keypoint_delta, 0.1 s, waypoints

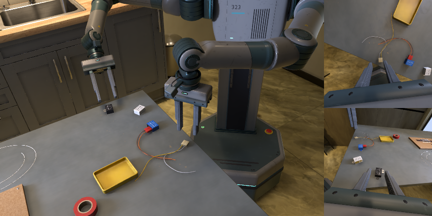R -267 630 932, 25 61 -75, -95 0 -31, 52. L 37 596 679, -2 100 3, -89 -3 45, 42. Camera 679, -5 60 80, 100 8 0

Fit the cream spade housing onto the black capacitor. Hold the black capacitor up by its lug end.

R498501502500501500500501500 L480540502507503495505498491
